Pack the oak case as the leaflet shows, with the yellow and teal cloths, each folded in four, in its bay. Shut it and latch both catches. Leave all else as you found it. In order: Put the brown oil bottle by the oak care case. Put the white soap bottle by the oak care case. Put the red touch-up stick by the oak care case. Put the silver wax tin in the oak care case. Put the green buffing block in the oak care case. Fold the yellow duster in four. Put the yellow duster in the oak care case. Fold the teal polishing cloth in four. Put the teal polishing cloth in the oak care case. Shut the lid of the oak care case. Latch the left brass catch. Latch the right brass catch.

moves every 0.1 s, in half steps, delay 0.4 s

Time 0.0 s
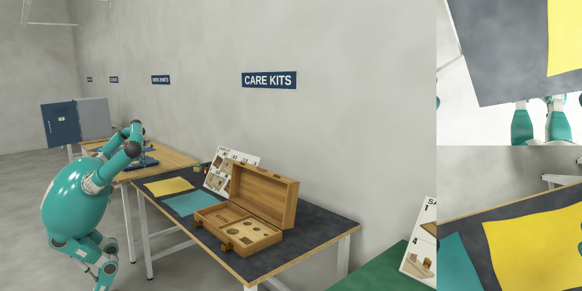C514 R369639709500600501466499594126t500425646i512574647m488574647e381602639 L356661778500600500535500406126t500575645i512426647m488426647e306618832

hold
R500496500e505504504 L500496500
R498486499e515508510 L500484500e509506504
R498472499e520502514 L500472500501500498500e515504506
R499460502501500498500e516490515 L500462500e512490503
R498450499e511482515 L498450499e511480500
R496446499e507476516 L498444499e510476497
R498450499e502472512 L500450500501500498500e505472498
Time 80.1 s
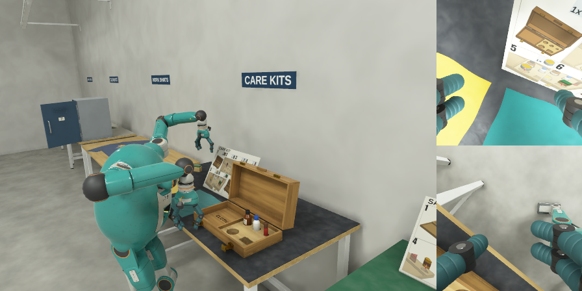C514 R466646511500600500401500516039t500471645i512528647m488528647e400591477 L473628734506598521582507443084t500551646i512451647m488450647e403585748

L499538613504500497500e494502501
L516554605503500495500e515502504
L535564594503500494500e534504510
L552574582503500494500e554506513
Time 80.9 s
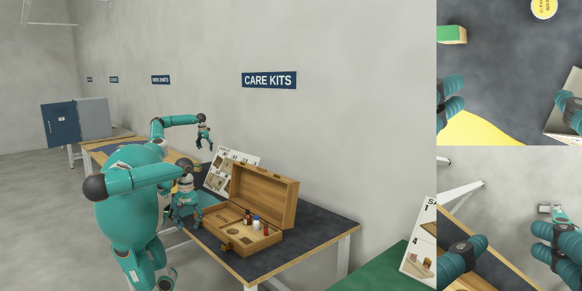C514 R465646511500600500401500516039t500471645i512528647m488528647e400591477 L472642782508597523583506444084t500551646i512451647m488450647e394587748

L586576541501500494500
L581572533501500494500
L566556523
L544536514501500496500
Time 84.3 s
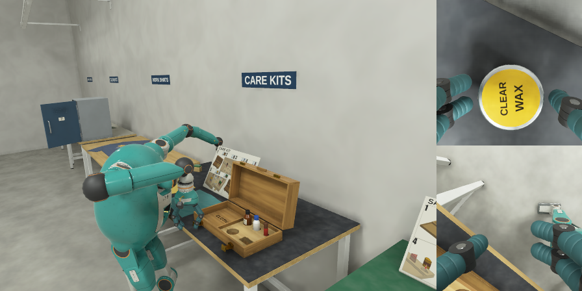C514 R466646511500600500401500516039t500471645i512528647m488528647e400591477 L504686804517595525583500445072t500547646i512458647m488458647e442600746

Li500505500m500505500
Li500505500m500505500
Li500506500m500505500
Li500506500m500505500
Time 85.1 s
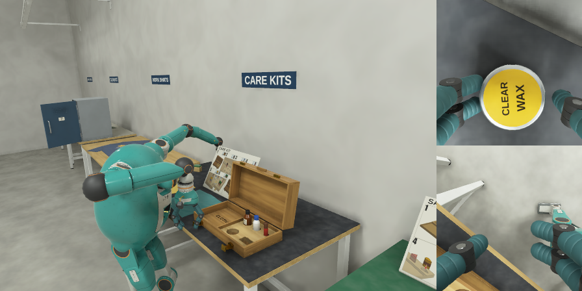C514 R466646511500600500401500516039t500471645i512528647m488528647e400591477 L504686804517595525583500445063t500549646i512469647m488469647e441600746

Li500506500m500506500
Li500506500m500506500
Li500506500m500506500
Li500502500m500502500
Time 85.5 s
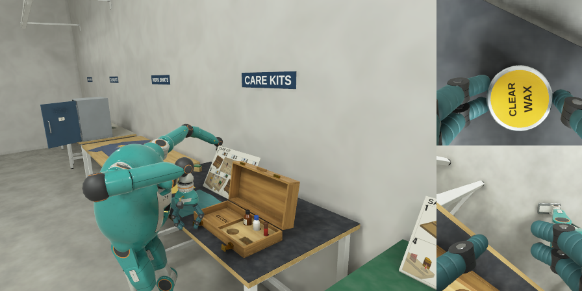C514 R466646511500600500401500516039t500471645i512528647m488528647e400591477 L504686804517595525583500445057t500549646i512476647m488475647e441600746

Lt500493500i500503499m500502499
Lt500488500i500505498m500504498
Lt500484499i500508497m500507497
Lt500487499m500508497
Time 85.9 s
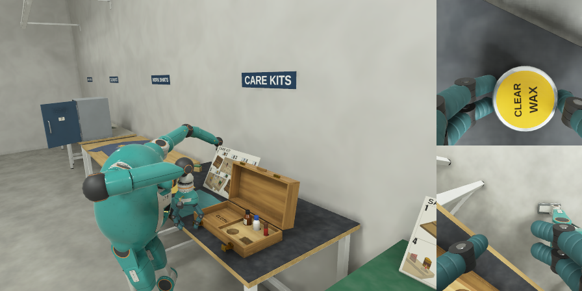C514 R466646511500600500401500516039t500471645i512528647m488528647e400591477 L504686804517595525583500445053t500551646i512481647m488480647e441600746

Lt500487499i500510496m500510497
Li500511496
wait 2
L498478500
L494454499498502502500
L471430492499512506500
L447418481499524510500
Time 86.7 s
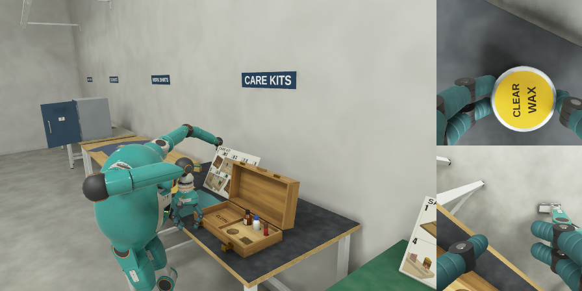C514 R466646511500600500401500516039t500471645i512528647m488528647e400591477 L504686804517595525583500445050t500547645i512481647m488480647e442600746

L429412469500532512500
L426416458498536516500
L426420446496538517500e396486506
L430424435496540517500e401496501
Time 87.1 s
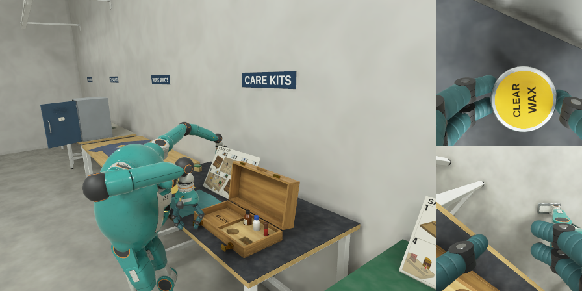C514 R466646511500600500401500516039t500471645i512528647m488528647e400591477 L502680803516596524582501443050t500547645i512481647m488480647e436595747

L435430422496540517500
L440434413494540517500
L450442402494540515500
L459448395492540513500e453502492
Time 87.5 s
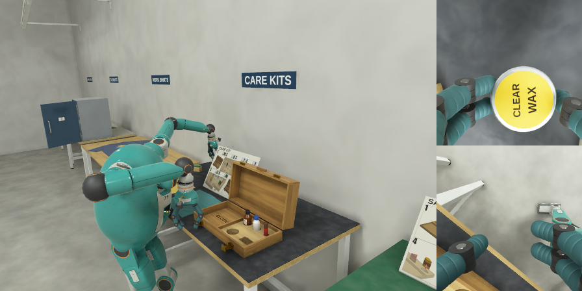C514 R466646511500600500401500516039t500471645i512528647m488528647e400591477 L485660794511597520563509423050t500547645i512481647m488480647e413588750

L468456387492538513500e467504494
L476462384491536511500e481502497
L484470381491534511500e496500499
L491474376491532509500e508500503
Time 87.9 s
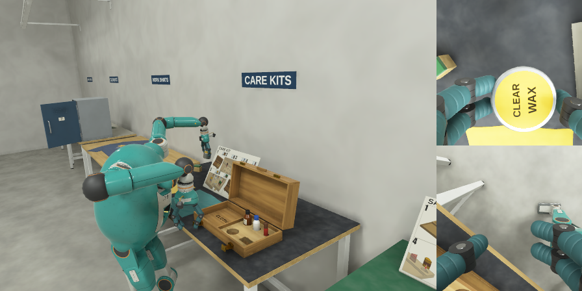C514 R465646511500600500401500516039t500471645i512528647m488528647e400591477 L473648779506599516540512409050t500547645i512481647m488480647e396587748

L499480373491532507500e523500505
L503484374491530507500e537498507
L507488374491528507500e554496509
L509490374489528506500e564494509
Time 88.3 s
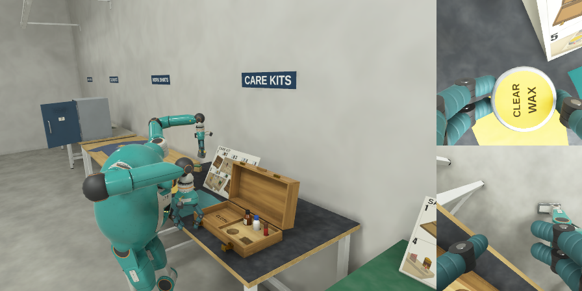C514 R466646511500600500401500516039t500471645i512528647m488528647e400591477 L465637752501599510509510401050t500547645i512481647m488480647e391588747

L513494373489528506500e577490505
L515498375491528505500e593488499
L519502374491528505500
L521502374490528503500
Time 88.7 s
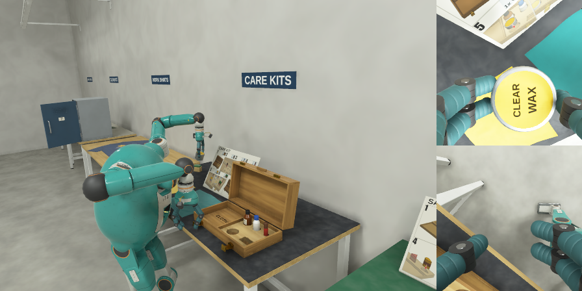C514 R466646511500600500401500516039t500471645i512528647m488528647e400591477 L465634725498600506486506401050t500547645i512481647m488480647e398588748

L521506376490528501500
L524508378490526501500
L526510379490526501500
L528514381490528501500e613488440
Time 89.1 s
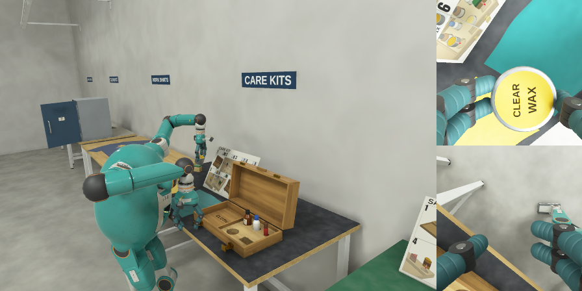C514 R466646511500600500401500516039t500471645i512528647m488528647e400591477 L468632698496600501466500406050t500547645i512481647m488480647e417585748

L532516381490528499500
L532518383490528497500
L533522384490528497500
L537524384490530497500
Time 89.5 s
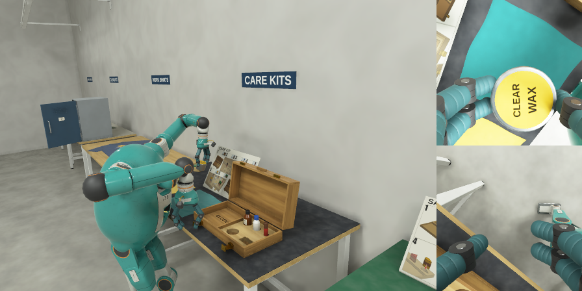C514 R466646511500600500401500516039t500471645i512528647m488528647e400591477 L473634671495600497448494415050t500547645i512481647m488480647e443583740

L539526386490530497500e577516411
L539530388489530495500e564518410
L542532391489530493500e556524410
L544536391489530493500e550530408
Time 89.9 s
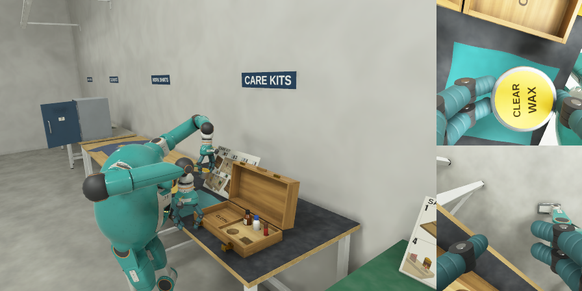C514 R466646511500600500401500516039t500471645i512528647m488528647e400591477 L480638645494599492431490429050t500547645i512481647m488480647e466583723

L546542395491532493500e542536409
L548544396491532491500e534538411
L550546396489534491500e526540412
L551552400489534491500
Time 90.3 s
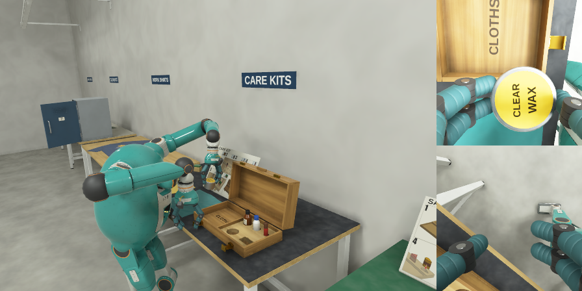C514 R466646511500600500401500516039t500471645i512528647m488528647e400591477 L488644620494599486416488447050t500547645i512481647m488480647e480587703

L554552406488534489500
L553556412490534487500
L550554422490530487500
L544548435490526489500
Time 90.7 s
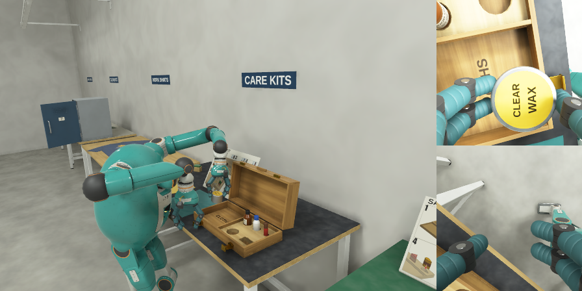C514 R466646511500600500401500516039t500471645i512528647m488528647e400591477 L498654597495598481405489470050t500547645i512481647m488480647e488595682

L534536455493520491500
L522524473495514493500
L513510488
L506502497
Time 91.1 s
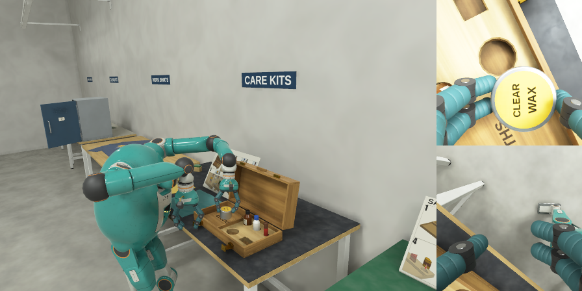C514 R466646511500600500401500516039t500471645i512528647m488528647e400591477 L508666577497597476400495495050t500547645i512481647m488480647e490606664

hold
hold
L503516504502500500500
L505530503504500499500
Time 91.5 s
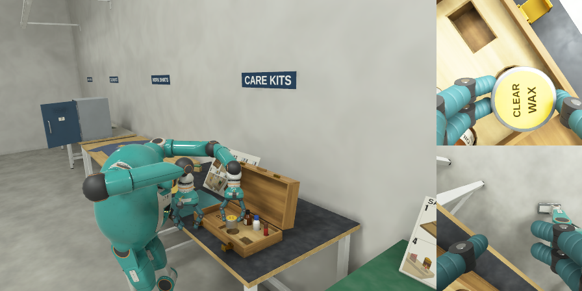C514 R466646511500600500401500516039t500471645i512528647m488528647e400591477 L513671570498596472400500506050t500547645i512481647m488480647e489610657

L502532502
L502524502
L500520500
L500518500
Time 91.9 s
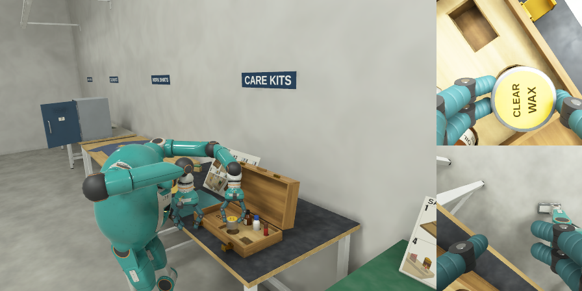C514 R466646511500600500401500516039t500471645i512528647m488528647e400591477 L514674570499596473400500506050t500547645i512481647m488480647e489611656

L498522500
L498524500
L500514500
L500504500
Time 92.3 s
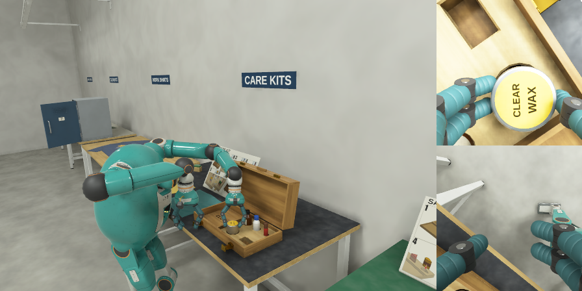C514 R466646511500600500401500516039t500471645i512528647m488528647e400591477 L514679570499596474400500506050t500547645i512481647m488480647e489614655

hold
hold
Lt500490500i500507498m500507498
Lt500497500i500503499m500502499
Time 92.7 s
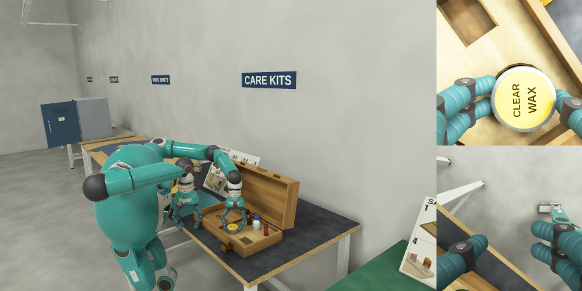C514 R466646511500600500401500516039t500471645i512528647m488528647e400591477 L514683570499597474400500506050t500547645i512481647m488480647e488617655

Lt500501500i500499500m500499500
L502498500t500502500i500498500m500498500
Lt500503500i500497500m500497500
L500498500t500504500i500496500m500496500
Lt500504500i500487500m500487500
Lt500501500i500483500m500484500
Lt500497500m500486500
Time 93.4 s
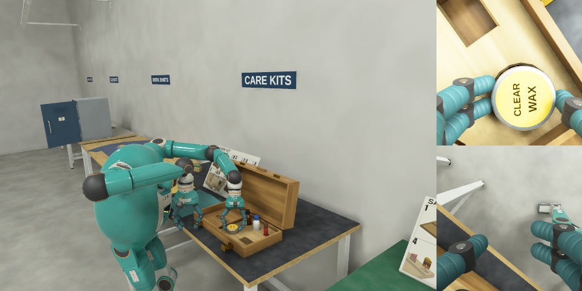C514 R466646511500600500401500516039t500471645i512528647m488528647e400591477 L514683570499597474400500506053t500549645i512479647m488478647e488616655

Lt500495500
L500498500t500493500
L500480500t500493500
L500456500t500493500
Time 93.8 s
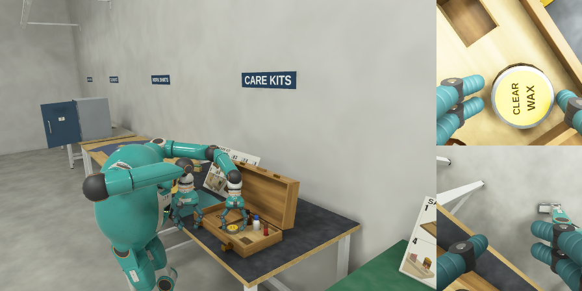C514 R466646511500600500401500516039t500471645i512528647m488528647e400591477 L514682570499597474400500506070t500553646i512466647m488466647e488616655

L502434500t500494500
L498422502502500502500t500496500
L494412515502494502500
L484414532501486504500
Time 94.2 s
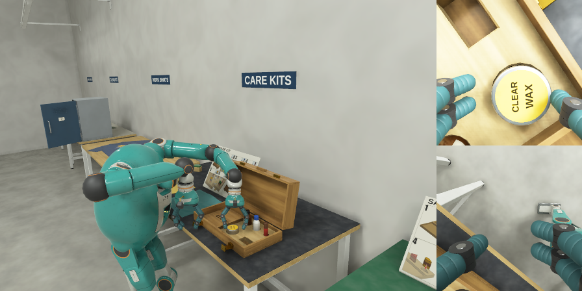C514 R466646511500600500401500516039t500471645i512528647m488528647e400591477 L514679570499596474400501506068t500546646i512461647m488461647e488616655

L469432565501470510500
L455452595502456514500
L449466610502452516500e494462616
L447472612502450518500
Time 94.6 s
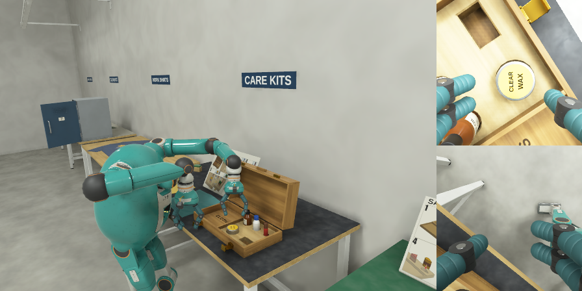C514 R466646511500600500401500516039t500471645i512528647m488528647e400591477 L514664572499597475400500504063t500541646i512461647m488461647e489606657

L449476612504448518500
L449480614504448518500
L449482616504448518500
L452484618504448518500
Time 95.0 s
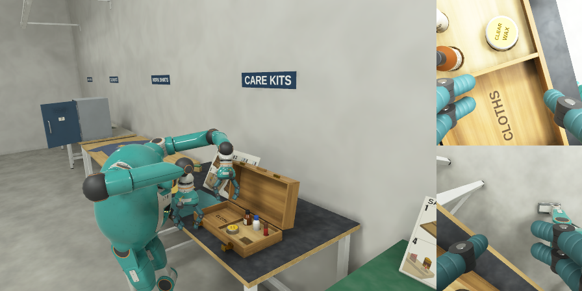C514 R466646511500600500401500516039t500471645i512528647m488528647e400591477 L504652593498597474405490471063t500541646i512461647m488461647e489597678

L454486617504446518500e432476606
L453488615504446518500e421478604
L456490617504448518500e411482599
L458494619505448520500
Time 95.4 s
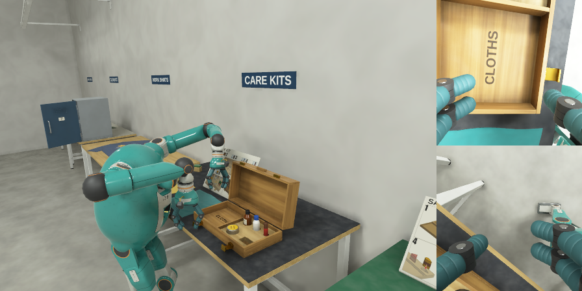C514 R466646511500600500401500516039t500471645i512528647m488528647e399591477 L493647618496597475425481437063t500541646i512461647m488461647e482592703

L460494619504446518500
L460494619506446517500
L462496618506448517500
L464498620506448517500
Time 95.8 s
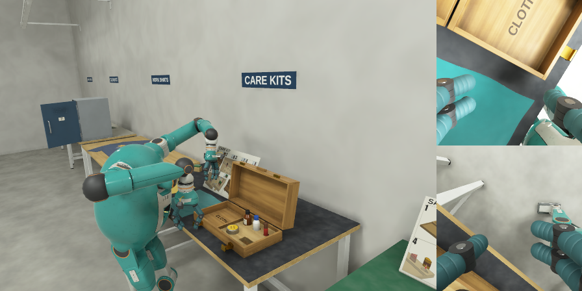C514 R466646511500600500401500516039t500471645i512528647m488528647e400591477 L483645643494597475458475413063t500541646i512461647m488461647e465588726

L466500620506448515500
L468502619508448515500
L470504621508446515500
L470506621508446515500e401498501
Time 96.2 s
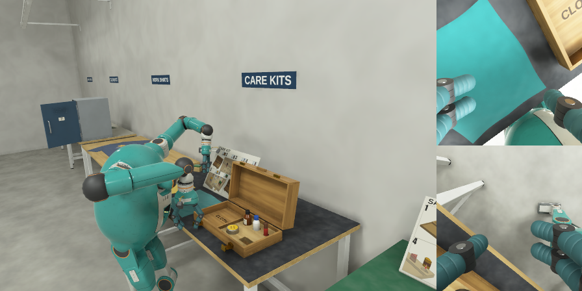C514 R466646511500600500401500516039t500471645i512528647m488528647e399591477 L476644666492597475494475403063t500541646i512461647m488461647e439586743

L472508621508446515500e417500497
L474510621508446515500e432496491
L474512623510446515500e446492489
L476514622512446514500e460490489
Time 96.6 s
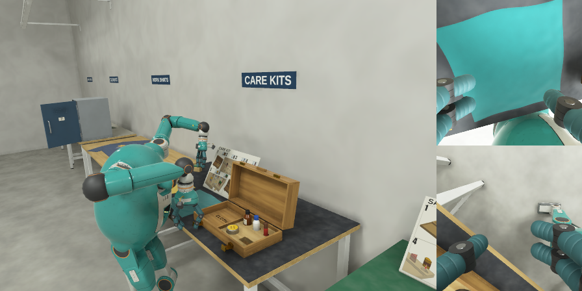C514 R466646511500600500401500516039t500471645i512528647m488528647e400591477 L468644696491597476540482410063t500541646i512461647m488461647e412584748

L478514622512444514500e472490490
L478518622512444514500e487490492
L482520622514444512500e495492495
L482520622516442510500e504492499
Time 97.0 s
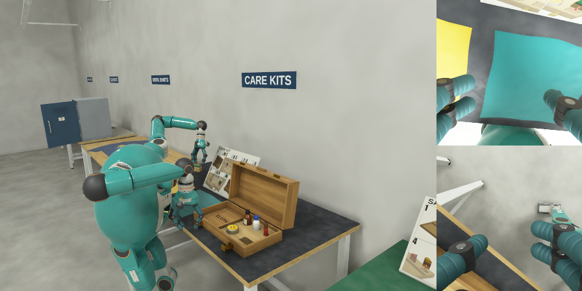C514 R466646511500600500401500516039t500471645i512528647m488528647e400591477 L462647723490597477574492434063t500541646i512461647m488461647e396584747

L482524620517442510500e514494502
L484524621519440509500e523498505
L488528619519440509500e533502508
L488530617519440507500e538506509
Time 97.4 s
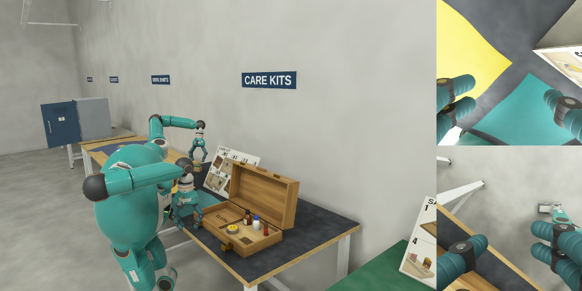C514 R466646511500600500401500516039t500471645i512528647m488528647e399591477 L458651750489597481596505471063t500541646i512461647m488461647e392582745

L490532614521440503500e542510508
L491532610523440503500e546514510
L492534606524440501500
L492536604524440499500
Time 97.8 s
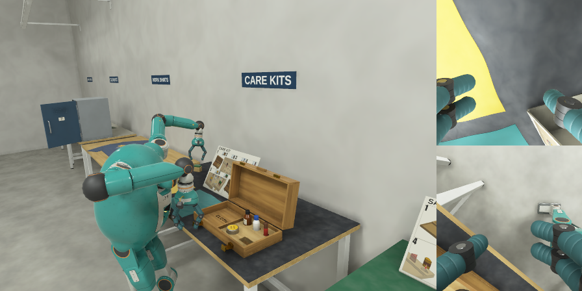C514 R466646511500600500401500516039t500471645i512528647m488528647e400591477 L454656776489599488598513517063t500541646i512461647m488461647e397581746

L493538598524442497500
L496536591524446495500
L499528569520458495500
L500520544514474496500
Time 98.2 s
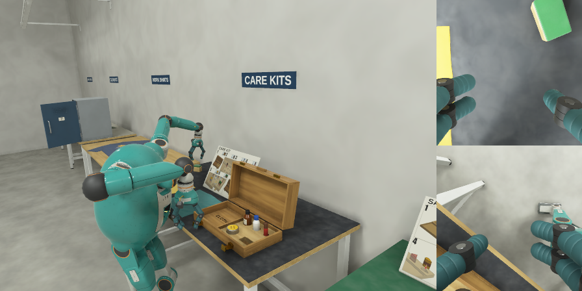C514 R466646511500600500401500516039t500471645i512528647m488528647e399591477 L452663801490600499579509560063t500541646i512461647m488461647e407584748

L499510520508486497500
L501504506
L500500500502500500500
hold
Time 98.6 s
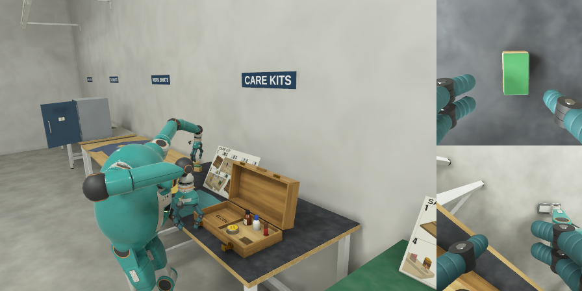C514 R466646511500600500401500516039t500471645i512528647m488528647e400591477 L451670818491599510553496585063t500541646i512461647m488461647e420590750

L502500500
L500504500
L498520502
L498538502
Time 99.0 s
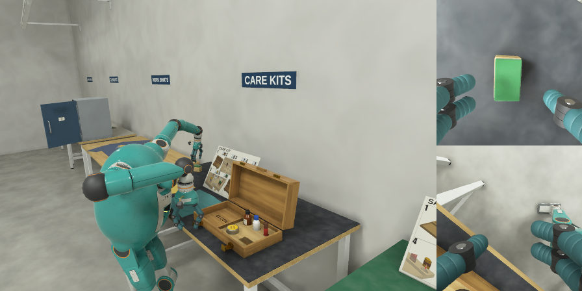C514 R466646511500600500401500516039t500471645i512528647m488528647e400591477 L451670820492599512550493587063t500541646i512461647m488461647e422591750

L498550502
L496552503
L498548502
L500540500
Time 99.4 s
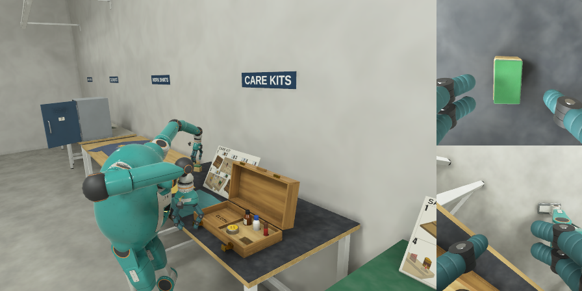C514 R466646511500600500401500516039t500471645i512528647m488528647e400591477 L451673820492599512550493586063t500541646i512461647m488461647e422592750

L498522500
hold
L500500500
hold
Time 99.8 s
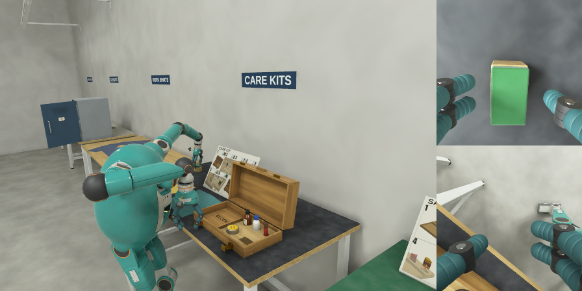C514 R466646511500600500401500516039t500471645i512528647m488528647e400591477 L451684820492599512550493586063t500541646i512461647m488461647e427597750

Lt500496500i500504500m500504500
Lt500495500i500505500m500505500
Lt500495500m500505500
Lt500495500i500505500m500505500
Lt500495500i500505500m500505500
Lt500495500i500506500m500505500
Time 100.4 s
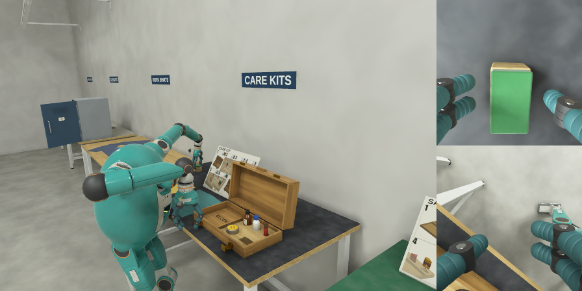C514 R466646511500600500401500516039t500471645i512528647m488528647e400591477 L451686820492599513550493586062t500540646i512461647m488461647e428599750

Lt500495500i500506500m500505500
Lt500495500i500506500m500505500
Lt500495500i500506500m500505500
Lt500495500i500506500m500505500
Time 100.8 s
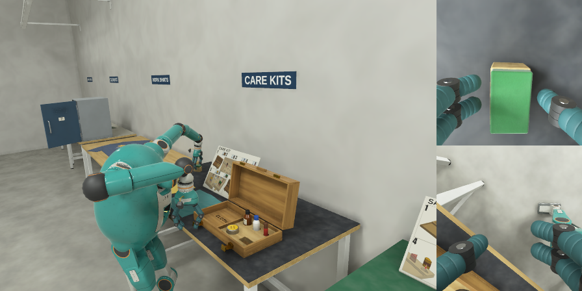C514 R466646511500600500401500516039t500471645i512528647m488528647e400591477 L451686820492599513550493586050t500534646i512467647m488467647e428599750

Lt500495500i500506500m500505500
Lt500495500i500506500m500505500
Lt500500499i500501500m500506500
Lt500496498i500504498m500502499
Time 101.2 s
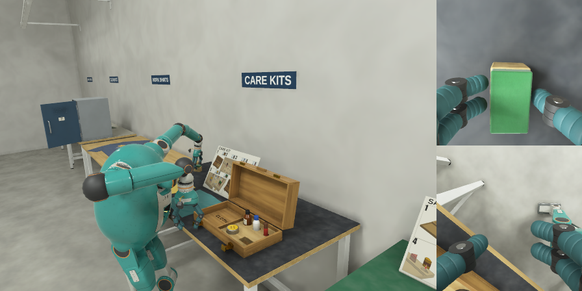C514 R466646511500600500401500516039t500471645i512528647m488528647e400591477 L451686820492599513550493586040t500529646i512473647m488472647e428599750

Lt500491497i500507497m500505498
Lt500486496i500509497m500507497
hold
Li500509498
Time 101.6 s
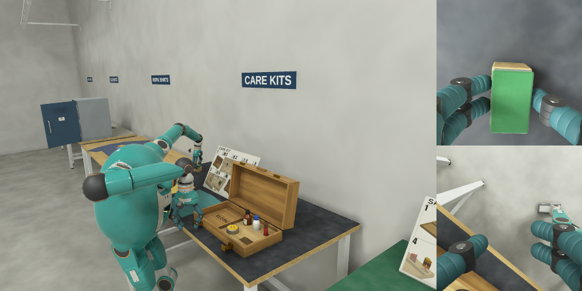C514 R466646511500600500401500516039t500471645i512528647m488528647e400591477 L451686820492599513550493586033t500526646i512477648m488476647e428598750

Lm500508498
Lt500489497i500510497
hold
L500496500
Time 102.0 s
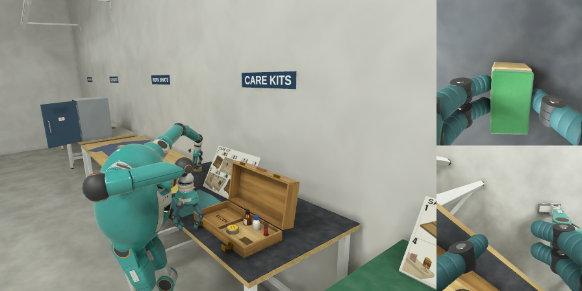C514 R466646511500600500401500516039t500471645i512528647m488528647e400591477 L451686820492599513550493586031t500525645i512477647m488477646e428599750

L502478498
L503454490498506500500
L503436463490522501500
L505428437484540502500
L508428414482552502500e420442489
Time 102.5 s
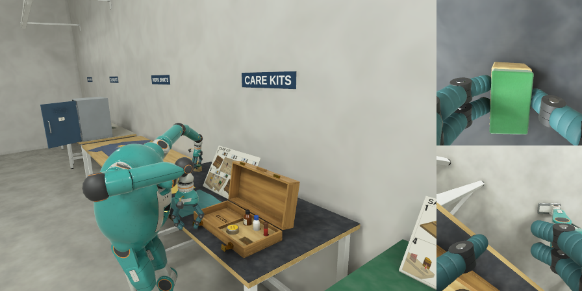C514 R466646511500600500401500516039t500471645i512528647m488528647e400591477 L451685820492599513550493586031t500525645i512477647m488477646e428598750

L511432402482560502500
L512438393482562502500
L515446389482562500500
L516454385482560498500
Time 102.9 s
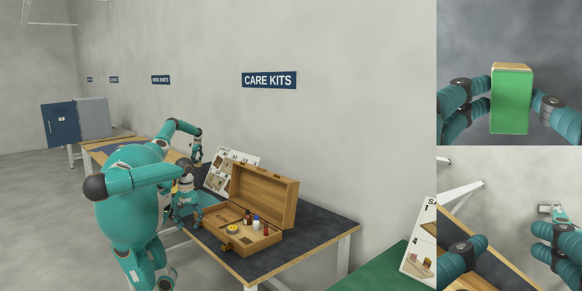C514 R466646511500600500401500516039t500471645i512528647m488528647e400591477 L452672811493600506567500575031t500525645i512477647m488477646e418589750

L518460382483560496500e454486486
L520466382485560496500e460494489
L524470380485558496500e473496492
L526476377487554496500e481498495
